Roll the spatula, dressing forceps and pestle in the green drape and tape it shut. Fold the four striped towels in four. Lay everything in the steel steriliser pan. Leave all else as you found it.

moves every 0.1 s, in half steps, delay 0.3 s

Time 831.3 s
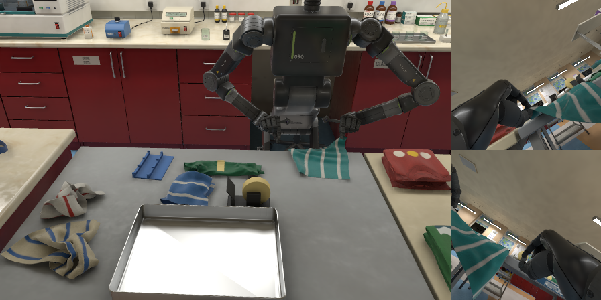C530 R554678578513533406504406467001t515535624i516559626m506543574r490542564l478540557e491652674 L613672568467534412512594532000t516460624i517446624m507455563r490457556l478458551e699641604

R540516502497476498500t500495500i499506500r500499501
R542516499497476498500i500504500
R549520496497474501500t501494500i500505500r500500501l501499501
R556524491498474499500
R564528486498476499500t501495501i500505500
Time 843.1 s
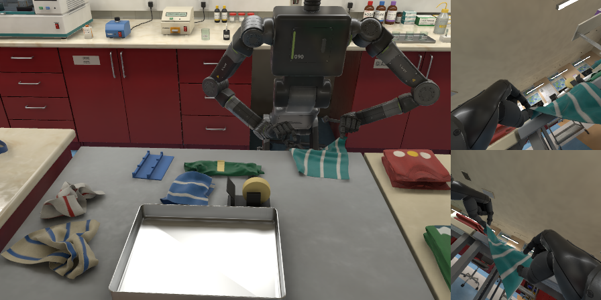C530 R570685580540529413512404474015t515526624i515569625m506544574r490540566l479539559e490656665 L613672568468534412512594532000t517460624i517446624m507455563r490457556l478458551e699641604

R554516478498484499500t500497500i500503500
R551508476498488499500t500497500
R546498469
R542490459500502500500
R532486456
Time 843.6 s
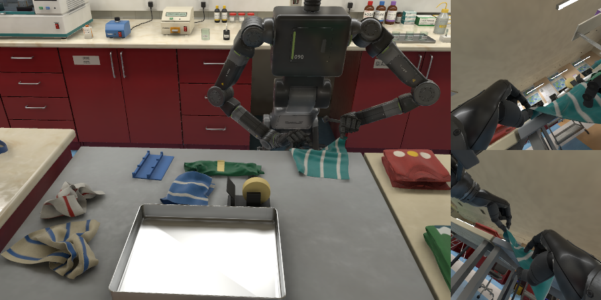C530 R586691576554526420514403478023t515520624i516573625m506544574r490540566l479539559e498664652 L613672568468534412512594532000t517460624i517446624m507455563r490457556l478458551e699641604

R526486459502506501500i499501500
R517486466
R512486475t500501500
R505488484i500499500
R501486494t500502500i500498500
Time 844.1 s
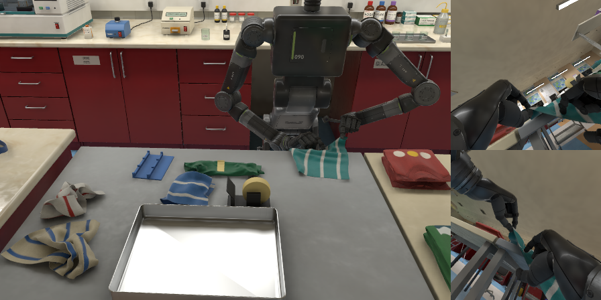C530 R595688567552527419514404478025t515519624i515574625m506544574r490540566l479539559e506668649 L613672568468534412512594532000t517460624i517446624m507455563r490457556l478458551e699641604

R498482499t500503500
R497478501t501507499i501494499m500500498r500500498l500500498
R496474502t500503500i500496500m500500501r500500501l501500500
R496474502t500503500m500500501r500500501l500500501
R494474503i500498501
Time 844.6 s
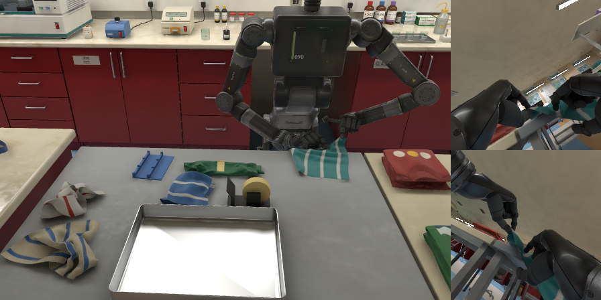C530 R595685565552527419514404477021t515522624i515573625m506543574r490540566l479539559e506668648 L613672568467534412512594532000t517460624i517446624m507455563r490457556l478458551e699641604

R494476503t500503500i500496500
R495480504i500495500
R498486503t500503500i500495500
R498490503t500503500i500496500
R497494501i500497500
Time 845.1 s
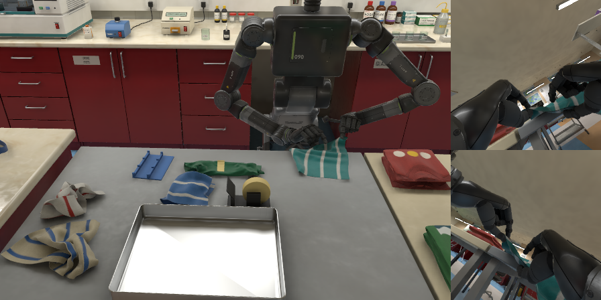C530 R594679566552527419514404477014t515527624i515567625m506543574r490540566l478539560e504667651 L613672568467534412512594532000t517460624i517446624m507455563r490457556l478458551e699641604

Rt500503500i500498500
R498498499t500501500i500497499l501500499
Rt500506499i501493498m500500498r500500498l501500498
Rt500499500i500501500m500501500r500500499l501500500
Rt500503500i500498500m500500499l501500500
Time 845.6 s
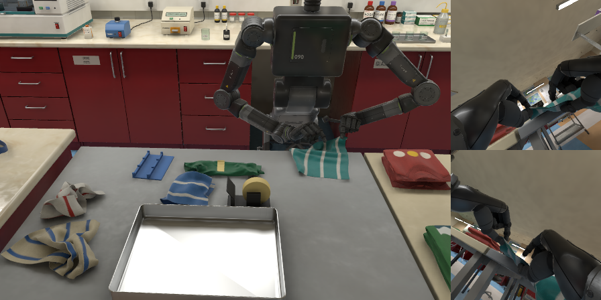C530 R594677567552527419514404477007t516531624i516562625m506543574r490540566l478539560e503666652 L613672568467534412512594532000t517460624i517446624m507455563r490457556l478458551e699641604

Rt500506498i501494498m500500497r500500498l500500498
Rt501511497i502489497r500500497
Rt499498501i499505501m500500502r500500501l500500501
Rt499494502m500500502l500500502
Rt499494502i498509502m500500502
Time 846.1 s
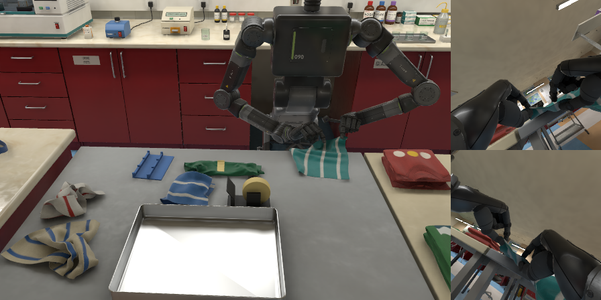C530 R594677567552527419514404477000t516536623i517555623m506544572r490540564l479539558e503666653 L613672568467534412512594532000t517460624i517446624m507455563r490457556l478458551e699641604

Ri500503501m500500501l500500501
Rt500499500
hold
hold
hold
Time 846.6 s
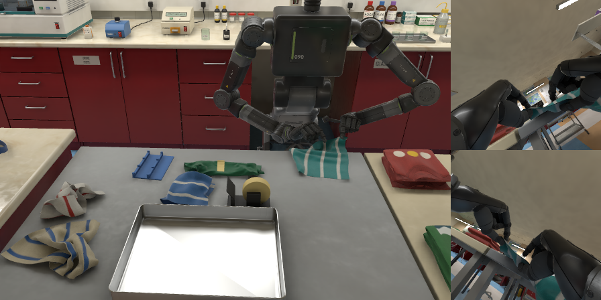C530 R594677567552527419514404477006t515532625i516562625m506544574r490540566l479539559e503666653 L613672568467534412512594532000t517460624i517446624m507455563r490457556l478458551e699641604

hold
hold
hold
R498500499498502499500t500501500i499499500
Rt501502499i500497499m500500499r500500499l500500499
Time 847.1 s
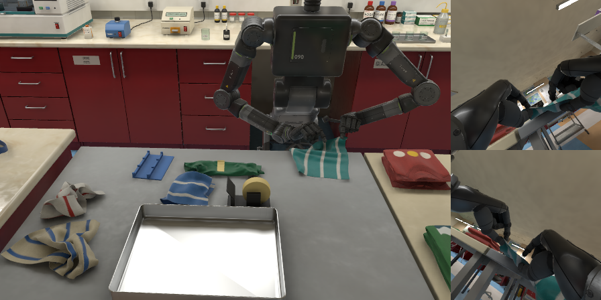C530 R594677567552527419514404477006t515532624i516562626m506544574r490540566l479539560e503666653 L613672568467534412512594532000t517460624i517446624m507455563r490457556l478458551e699641604

R497500501t500502500i500497500m499500500r500500501l501500500
R497500501t500504500i501495500
R497500501m500500501r500500501
R499500502t500504500i500495500
Rt500504500i500495500
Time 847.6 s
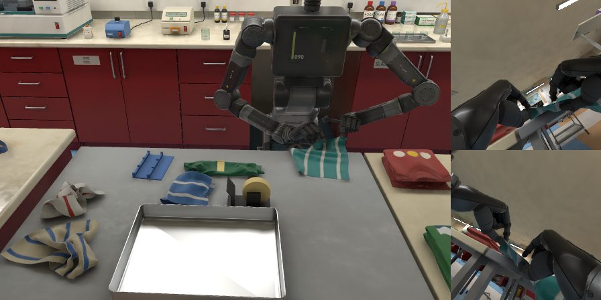C530 R594677567552526418514403478003t515534624i516559625m506544574r490540566l479539559e504666653 L613672568467534412512594532000t517460624i517446624m507455563r490457556l478458551e699641604

R498500499t500504500i501495500
Rt500504500i501494499
Rt500505500i501494498
Rt500506500i501494498
Rt500504499i500496499r500500499
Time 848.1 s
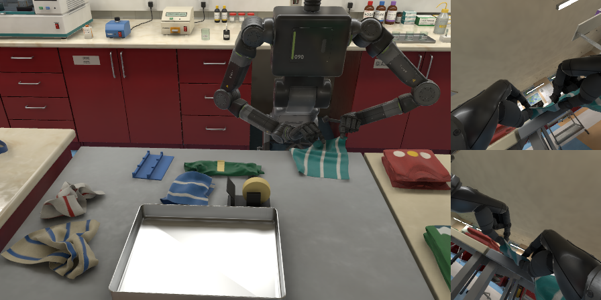C530 R594677568552526418514403478000t515538625i517553626m506544575r490540567l479539560e504666653 L613672568467534412512594532000t517460624i517446624m507455563r490457556l478458551e699641604

Ri500495499m500500498r500500498l500500499
Rt501505498l500500498
Rm500500498r500500498
Ri501495499
Rm500500499
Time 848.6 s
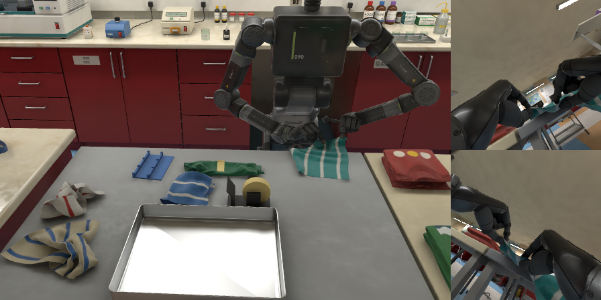C530 R594677568552526418514403478000t514538625i516552626m506544573r490540565l479539559e504666653 L613672568467534412512594532000t517460624i517446624m507455563r490457556l478458551e699641604

hold
R498500499m500500499
R496500500
R492500502500502500500
R486498504500506500500e494496506
R484498504500506500500e494494510
R481500505502508501500e494494515
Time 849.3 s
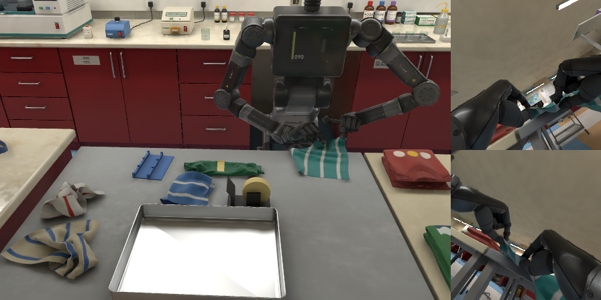C530 R594677568552526418514403478000t514538625i517551626m506544571r490540564l479539558e503666653 L613672568467534412512594532000t517460624i517446624m507455563r490457556l478458551e699641604

R478500506502508501500e497494521
R475500507502510501500
R475500507502510501500
R475500507502510501500
R474500506500510500500
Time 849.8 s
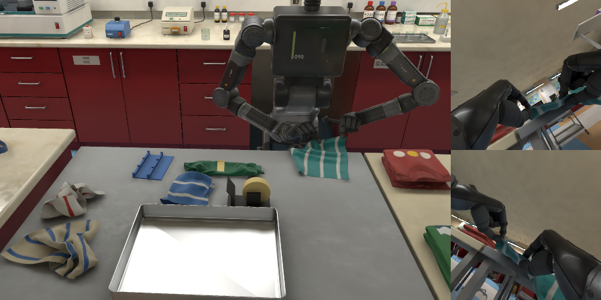C530 R590677569547526416513404477000t515538625i517551626m506544571r490540564l479539558e502665656 L613672568467534412512594532000t517460624i517446624m507455563r490457556l478458551e699641604

R472500505500510500500
R472502505502510501500
R472502505502510501500
R474500506502510501500
R474500506502510501500
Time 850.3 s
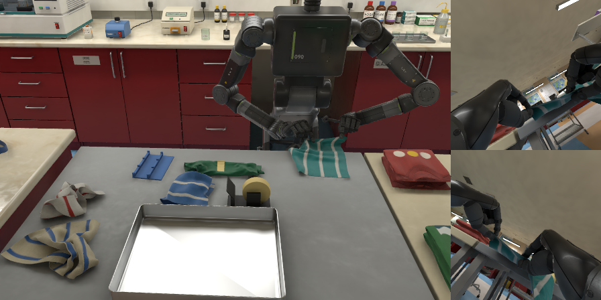C530 R584677571540527413511404475000t518537626i517553626m506544571r490540564l479539558e502663661 L612672568467534412512594532000t517460624i517446624m507455563r490457556l478458551e698641604

R474500506502510501500
R476500505500510500500
R480500502500508500500
R483500502500506500500
hold
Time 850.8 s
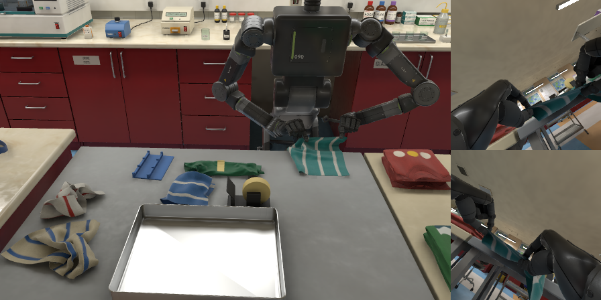C530 R578677573532529410510404473000t518538625i517552626m506544571r490540564l479539558e501661667 L612672568467534412512594532000t517460624i517446624m507455563r490457556l478458551e698641604

R491500499
hold
hold
hold
hold
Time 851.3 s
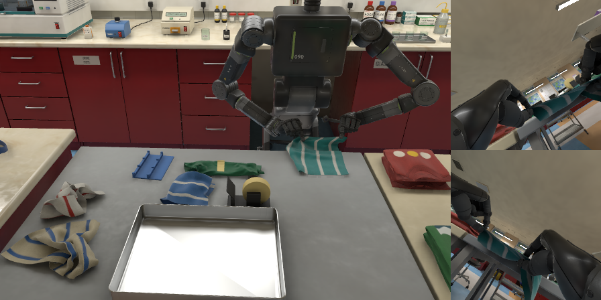C530 R576677573530529409509404473000t519538625i517553626m506544571r490540564l479539558e501660668 L612672568467534412512594532000t517460624i517446624m507455563r490457556l478458551e698641604

hold
R494500499500502500500
R491500499
R487500499502504501500
R485498498502504501500
R482498499502506501500
R481500501m500500501
R478500501501506498500
R477500500501506498500i500496499
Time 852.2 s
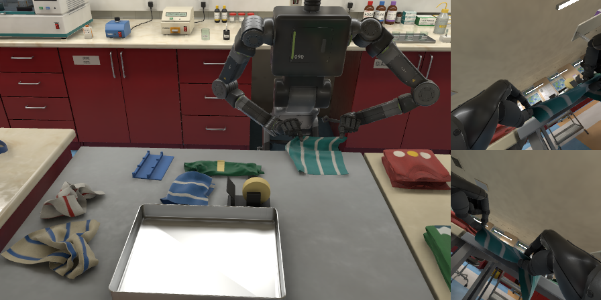C530 R574677573528529408509404472000t518538625i517552626m506544571r490540564l479539558e501660670 L613672568467534412512594532000t517460624i517446624m507455563r490457556l478458551e698641604

R477500500502508501500
R479500500502508501500t497505499
R479498500502506501500
R479498500500506500500
R477498500500506500500
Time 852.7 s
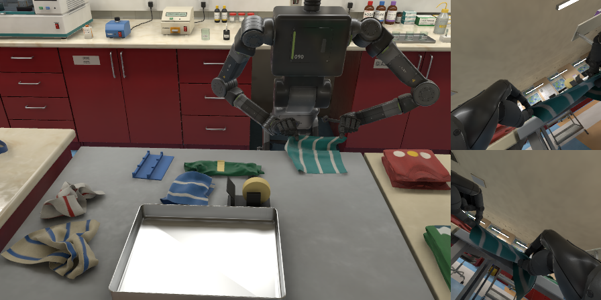C530 R570677574523530408507405471000t518538625i516552626m506544572r490540564l479539558e501658672 L612672568467534412511594532000t517460624i517446624m507455563r490457556l478458551e698641604

R478500501502508501500
R478500501502508501500e492494507
R479500500503506499500e493494505
R478498499503506499500
R479498500503506499500
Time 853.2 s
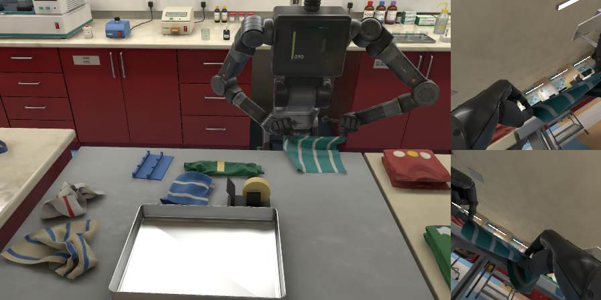C530 R565677574518531407506405470000t517538626i516553626m506544572r490540564l479539558e500657674 L613672568467534412512594532000t517460624i517446624m507455563r490457556l478458551e698641604

R479498500502508501500
R479498500500508500500
R479498500500508500500
R479500500502506501500
R479500500502506501500
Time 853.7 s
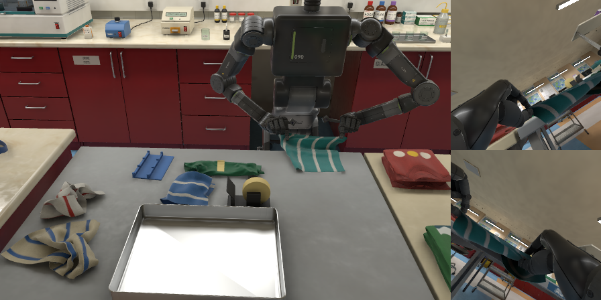C530 R561677575514533406505406468000t517538626i516553626m506544572r490540564l479539558e499655676 L613672568467534412512594532000t517460624i517446624m507455563r490457556l478458551e698641604

R479500500503506499500
R481498501503506499500
R482498499502506501500
R487498499
R491500499500504500500
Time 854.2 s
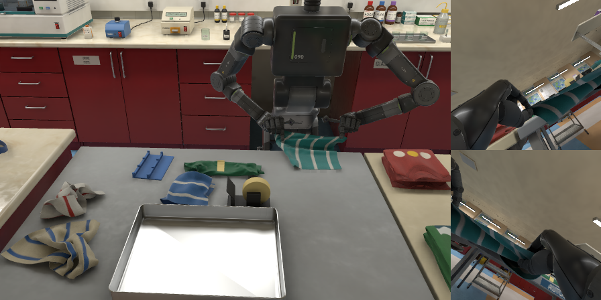C530 R556677575509534406503406467000t517538626i516553626m506544572r490540564l479539558e499654679 L613672568467534412512594532000t517460624i517446624m507455563r490457556l478458551e698641604

R494500499
hold
hold
hold
hold
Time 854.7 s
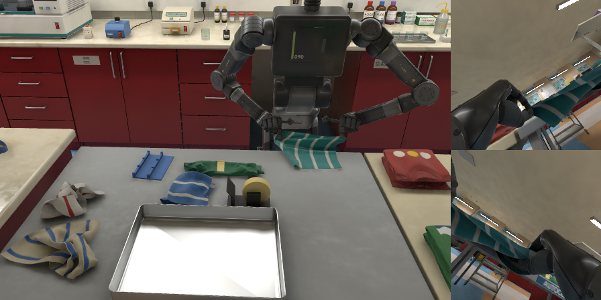C530 R554677575506534406502406466000t517539626i516552626m506544572r490540564l479539558e499653680 L613672568467534412512594532000t517460624i517446624m507455563r490457556l478458551e699641604

R499498497t498508497i501492497
R501498498t499512495i502487495m500500498r500501498l500501498
R502498497t500516494i503484494m500500497r500500497
R502498497m500500497r500500497l500500498
R501496491m500500497r500500497l500501498 L501494494501498498500
R500492484503500499500m500500497r500500497l500501498 L500488488503498499500
R498486476504500500500m500500497l501501498 L498480480505496499500
R499482469504500500500m500500497r500501498l500501498 L497476473505494499500
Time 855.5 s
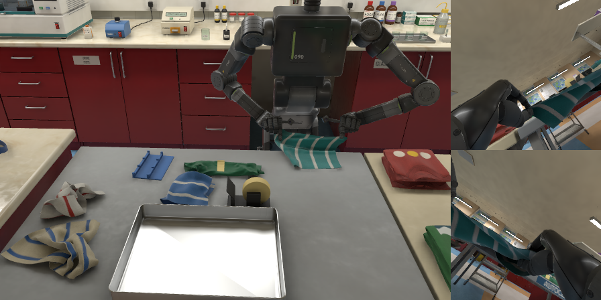C530 R554677575505534406502406466000t518538625i519551626m506544569r490540561l479540555e500653680 L613672568467534412512594532000t517460624i517446624m507455563r490457556l478458551e699641604

R500476461507502500500m500500497l500501498 L498468467508494498500
R500472452507502500500m500501498r499501498 L498464464509492496500
R499470449509502501500m500501498r499501498l500500499 L497460461511492497500
R499470449509502501500l500500499e530516492 L495460460511492497500
R498468451507502500500r500502499e537516491 L496460459511492497500
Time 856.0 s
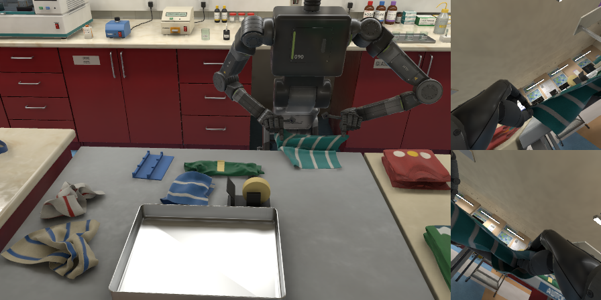C530 R554673568505538408502408462000t519538625i519551626m506544564r490541558l478542552e502655679 L613667563471539412512592537000t517460624i517446624m507455563r490457556l478458551e700639602

R498466451507502500500e550518494 L495460460509492496500
R497468450509502501500e562518496 L495460460509492496500
R498468451509502501500e567518492 L495460460508492498500
R497466452e566518485 L497460461508492498500
R497464452504502500500e569518480 L497462461507494500500
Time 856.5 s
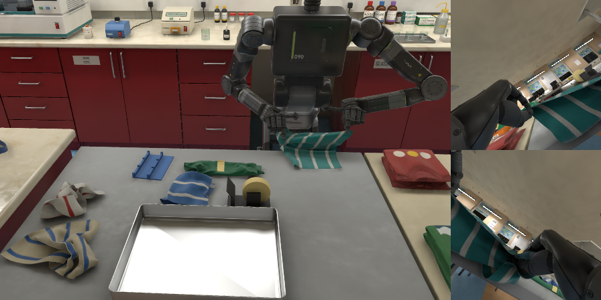C530 R554665555503545411501411455000t519538625i519551626m506545563r490543556l478542551e515660678 L612657552480548415511588547000t517460624i517446624m507455563r490457556l478458551e701634598

R496466454e576516477 L497462461505496499500
R498464455503502499500e562516469 L497462461505496499500
R497464457e505522452 L497462461505494499500
R496460454e446526430 L495460460505494499500
R496464454503500499500e419524416 L493462459505496499500
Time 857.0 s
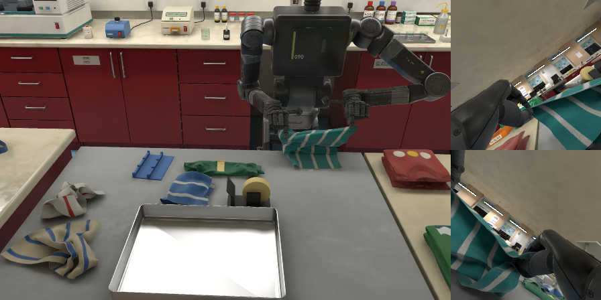C530 R554658545502548412501412452000t519538625i519551626m506545563r490543556l478542551e529663674 L612648544484553417510585552000t517460624i517446624m507455563r490457556l478458551e700632594

R496464454504502500500e421518408 L495462460505496499500
R497466457504502500500e432512410 L498462460505496499500
R497464457504502500500 L498460460504494500500
R497462457 L498460460504494500500
R497462457503500499500 L497462461505494499500e489476471
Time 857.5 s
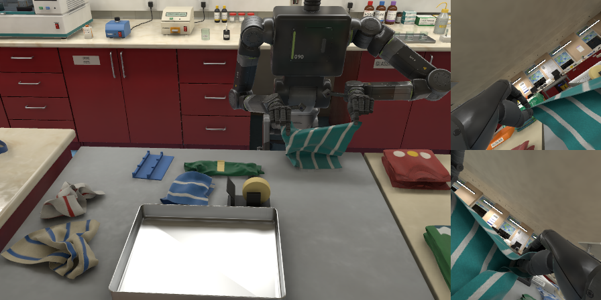C530 R554649534501550413500413450000t519538625i519551626m506545563r490543556l478542551e520669657 L611639534488557419508582556000t517460624i517446624m507455563r490457556l478458551e699627588

R497462457503500499500 L497462461505496499500
R497464457504502500500 L497462461505496499500
R497464457 L497462461505496499500
R497462457502502501500e503496435 L497460461504496500500
R497462457502502501500 L497458461503496499500
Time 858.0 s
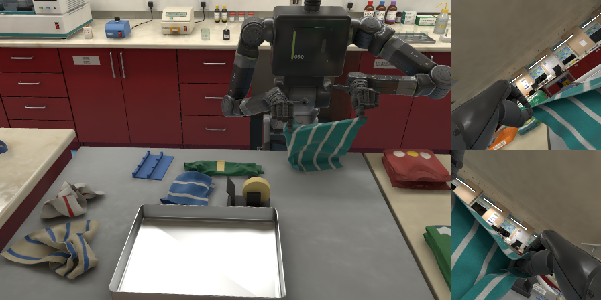C530 R554640524500552415500415448000t519538625i519551626m506545563r490543556l478542551e512670638 L611630525492561421506579560000t517460624i517446624m507455563r490457556l478458551e696622581

R496460459503502499500 L497458461503496499500
R496460459 L497458461503498499500e491470479
R496460459 L497460461503498499500e492470482
R496462459502502501500 L499460462503498499500e489472482
R496462459 L499460462504498500500e489476482
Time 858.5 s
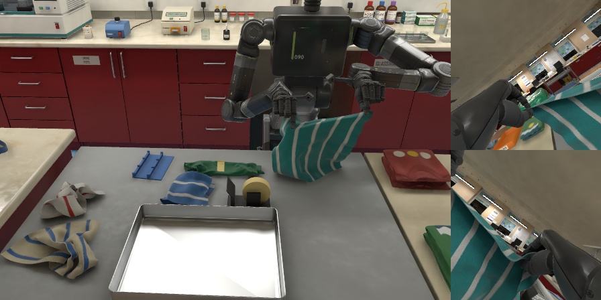C530 R553631513499554416499416446000t518538625i519551626m506545563r490543556l478542551e512668621 L610621515495564423505577563000t517460624i517446624m507455563r490457556l478458551e693617576

R497464457503502499500e496476438 L497462461e489476482
R495464456e486468436 L497462461502498501500
R495466456500502500500e487466442 L496466459503496499500
R495468456500502500500 L497470457
R496470454 L497472457
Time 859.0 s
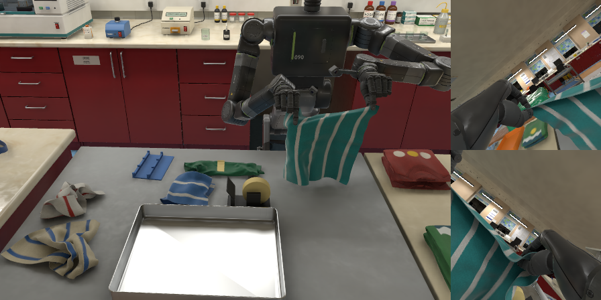C530 R553622502498556417498417444000t518538625i519551626m506545563r490543556l478542551e513664606 L610612505496566425504575566000t517460624i517446624m507455563r490457556l478458551e691610571

R496472454 L499476458
R496478459 L500478461
R495482465 L498482464
R495486472 L497488473
R498488480 L499492481
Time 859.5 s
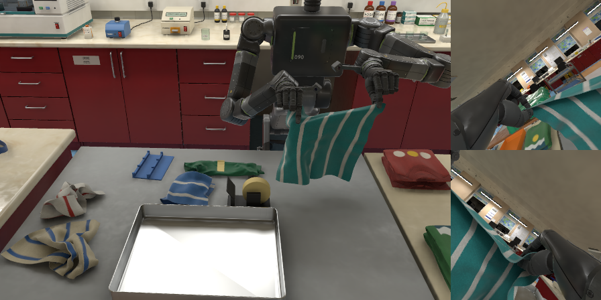C530 R552615490497556417498417444000t518538625i519551626m506545563r490543556l478542551e512655591 L609605493497567426503574567000t517460624i517446624m507455563r490457556l478458551e687606567

R499492490 L501494491
hold
hold
hold
hold
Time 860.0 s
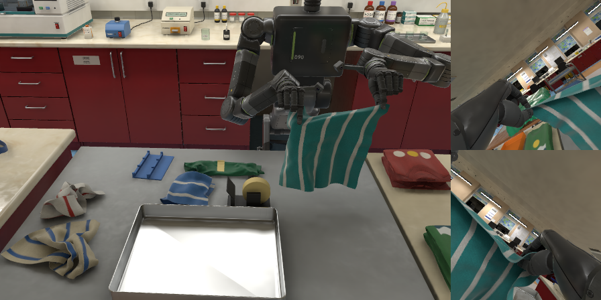C530 R552613485497556417498417444000t518538625i519551626m506545563r490543556l478542551e512653588 L609604488497567426503574567000t517460624i517446624m507455563r490457556l478458551e686605566

hold
hold
hold
hold
hold
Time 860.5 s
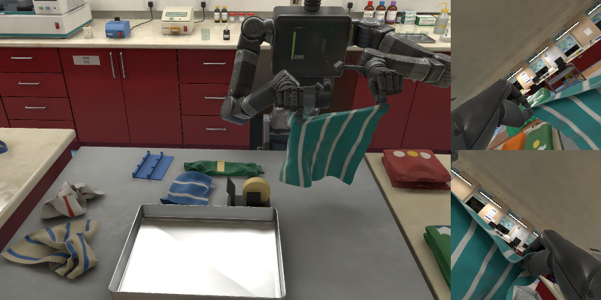C530 R552613485497556417498417444000t518538625i519551626m506545563r490543556l478542551e512653588 L609604488497567426503574567000t517460624i517446624m507455563r490457556l478458551e686605566

hold
hold
hold
hold
hold
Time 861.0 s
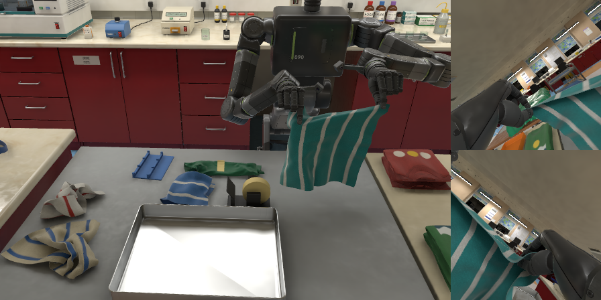C530 R552613485497556417498417444000t518538625i519551626m506545563r490543556l478542551e512653588 L609604488497567426503574567000t517460624i517446624m507455563r490457556l478458551e686605566

hold
hold
hold
hold
hold
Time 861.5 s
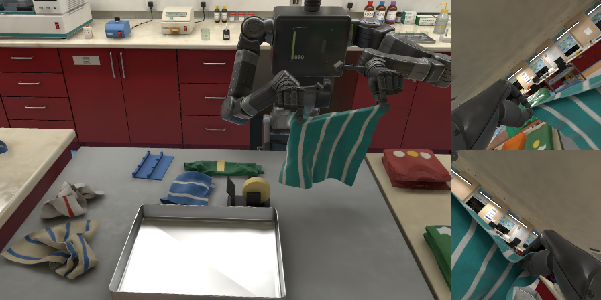C530 R552613485497556417498417444000t518538625i519551626m506545563r490543556l478542551e512653588 L609604488497567426503574567000t517460624i517446624m507455563r490457556l478458551e686605566

hold
hold
hold
hold
hold
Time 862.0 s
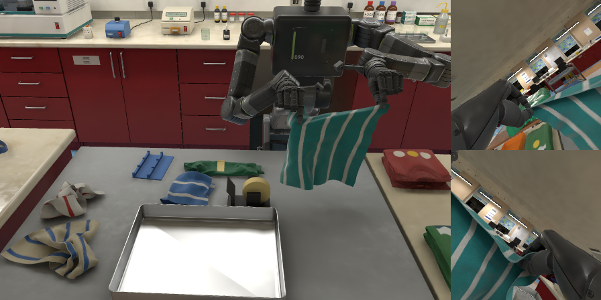C530 R552613485497556417498417444000t518538625i519551626m506545563r490543556l478542551e512653588 L609604488497567426503574567000t517460624i517446624m507455563r490457556l478458551e686605566

hold
hold
hold
hold
hold
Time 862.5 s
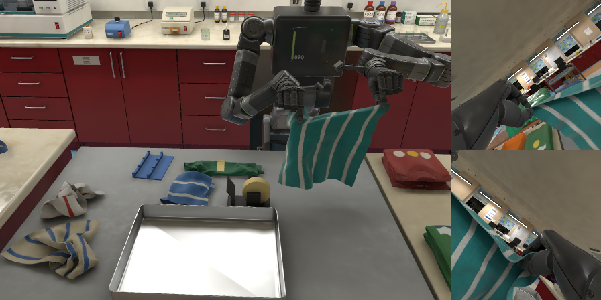C530 R552613485497556417498417444000t518538625i519551626m506545563r490543556l478542551e512653588 L609604488497567426503574567000t517460624i517446624m507455563r490457556l478458551e686605566

hold
hold
hold
hold
hold
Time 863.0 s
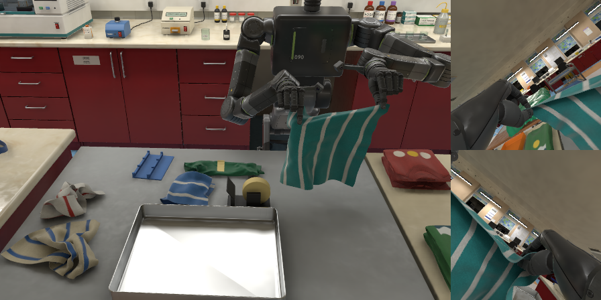C530 R552613485497556417498417444000t518538625i519551626m506545563r490543556l478542551e512653588 L609604488497567426503574567000t517460624i517446624m507455563r490457556l478458551e686605566

hold
hold
hold
hold
hold
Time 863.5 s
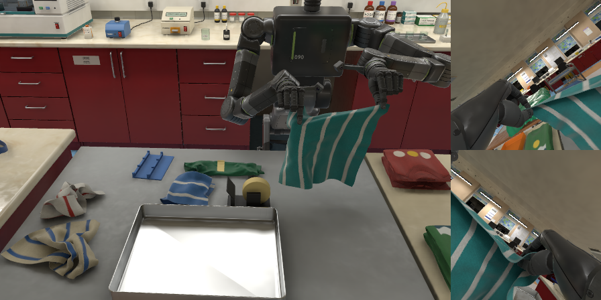C530 R552613485497556417498417444000t518538625i519551626m506545563r490543556l478542551e512653588 L609604488497567426503574567000t517460624i517446624m507455563r490457556l478458551e686605566

hold
hold
hold
hold
hold
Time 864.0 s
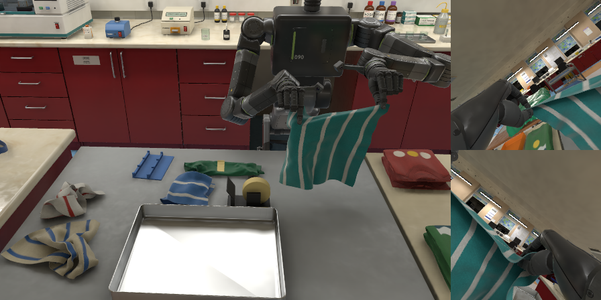C530 R552613485497556417498417444000t518538625i519551626m506545563r490543556l478542551e512653588 L609604488497567426503574567000t517460624i517446624m507455563r490457556l478458551e686605566

R499504502 L500504504
R501512503 L499512506497500501500e503502502
R505522503502502501500e499506506 L498522511496500500500
R507528504e490502506 L499530513495500501500
R509536505e492506514 L502538517493500500500
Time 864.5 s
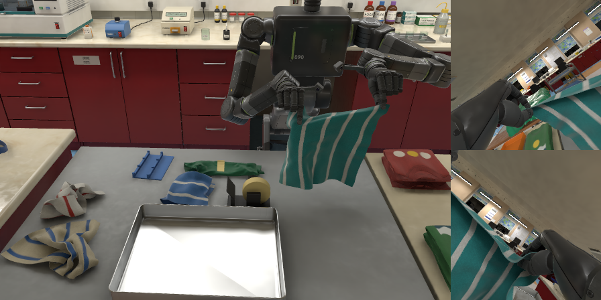C530 R552614485497556417498417444000t518538625i519551626m506545563r490543556l478542551e512653588 L609605488497567426503574567000t517460624i517446624m507455563r490457556l478458551e686605566

R510542506 L500546521493500500500
R511542509 L499546525493500500500
R508542509 L498546527
R505540512 L499542530496500500500
R504538514 L500540532
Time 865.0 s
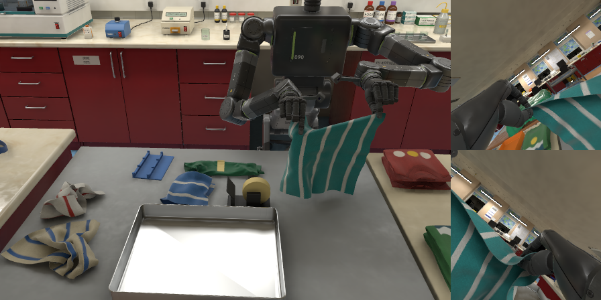C530 R554623485496556417498417444000t518538625i519551626m506545563r490543556l478542551e511655591 L609613492497563422503578563000t517460624i517446624m507455563r490457556l478458551e687610568

R505536519 L501538535497500501500
R505536524 L502538536497500501500e507520516
R504534530503500499500 L501538538
R503532532 L500536539498500499500
R502532536 L498536543498500499500
